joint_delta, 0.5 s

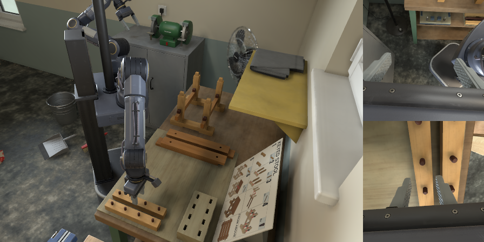R joints 97 36 -4 77 8 47 -63, -22 -702 71, 0 0 -100, -67 -75 0, 42. L joints -45 -66 -31 112 -31 99 -40, 189 381 376, 43 -44 -79, -71 -70 0, 110. Torso joints 565. Base. Camera -101 -1291 928, 30 72 -62, 94 -34 5

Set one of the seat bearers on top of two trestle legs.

R502548506491506458492500 B500500500
